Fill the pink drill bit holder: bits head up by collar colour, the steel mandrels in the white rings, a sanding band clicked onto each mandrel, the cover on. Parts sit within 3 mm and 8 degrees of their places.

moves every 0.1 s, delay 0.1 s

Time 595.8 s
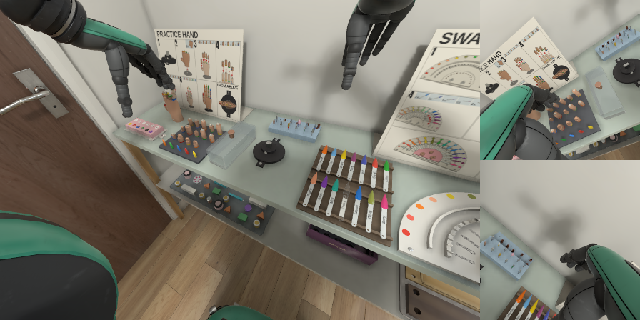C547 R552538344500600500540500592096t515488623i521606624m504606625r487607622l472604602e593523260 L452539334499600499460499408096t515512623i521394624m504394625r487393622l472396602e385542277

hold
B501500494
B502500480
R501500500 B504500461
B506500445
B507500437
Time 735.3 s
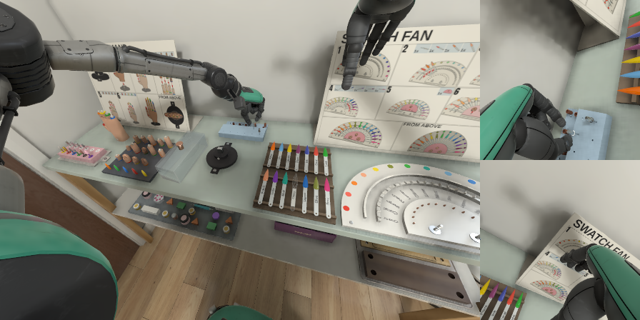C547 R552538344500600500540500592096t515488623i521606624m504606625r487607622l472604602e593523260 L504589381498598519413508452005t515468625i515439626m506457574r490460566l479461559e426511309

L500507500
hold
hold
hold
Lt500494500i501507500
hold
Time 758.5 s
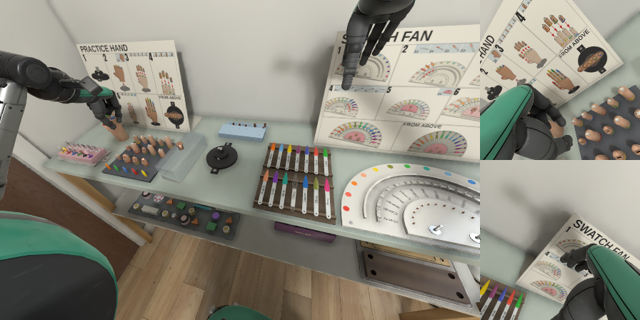C547 R552538344500600500540500592096t515488623i521606624m504606625r487607622l472604602e593523260 L410566360483598510484508402006t515468625i516439626m506456574r490460566l479461559e388566267

L561500515500515499500
L561499516501516499500
L561499516501516499500
L559499515501515499500
L550500513501513499500e499408514
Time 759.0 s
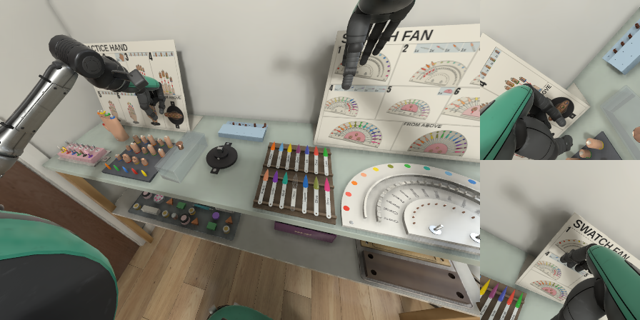C547 R552538344500600500540500592096t515488623i521606624m504606625r487607622l472604602e593523260 L440566367486598514459507409006t515468625i516439626m506456574r490460566l479461559e386545278

L541499512501510498500e509402509
L541499511500510498500e522425515
L549500513500512498500e531450523
L556501516501514498500e537463528
L560501517501514498500e542471530
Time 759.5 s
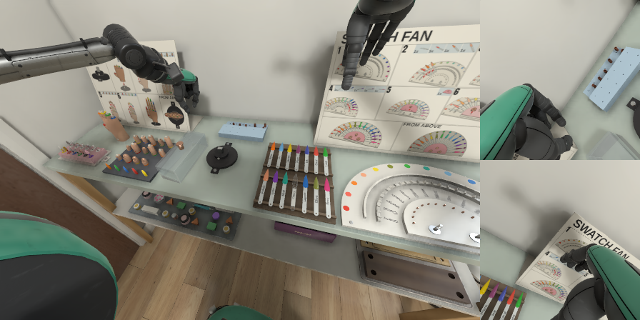C547 R552538344500600500540500592096t515488623i521606624m504606625r487607622l472604602e593523260 L462566374489598516442506419006t515468625i516439626m506456574r490460566l479461559e397508288

L561500516501514498500
L560500515501514499500
L560500516501514499500
L559504516501513499500
L557510515501512499500
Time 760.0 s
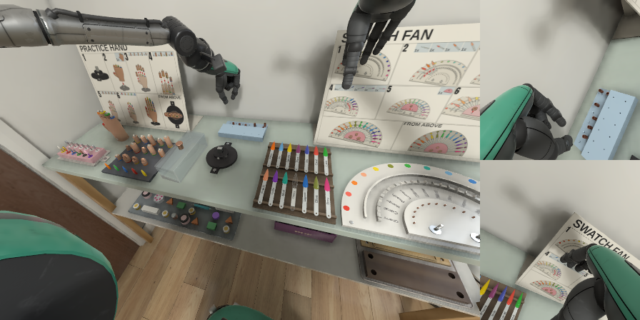C547 R552537344500600500540500592096t515488623i521606624m504606625r487607622l472604602e593523260 L492567382493598518424507435006t515468625i516439626m506456574r490460566l479461559e420503302

L551523514501511499500
L543535512501511499500
L529546509500510499500
L516548506501508499500
L506541503501505499500
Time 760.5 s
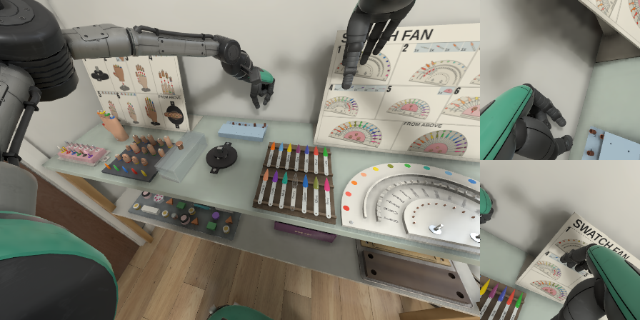C547 R552538344500600500540500592096t515488623i521606624m504606625r487607622l472604602e593523260 L513582388497598518413506450006t515468625i516439626m506456574r490460566l479461559e435515313

L501528501
L500514500
hold
hold
L499500500
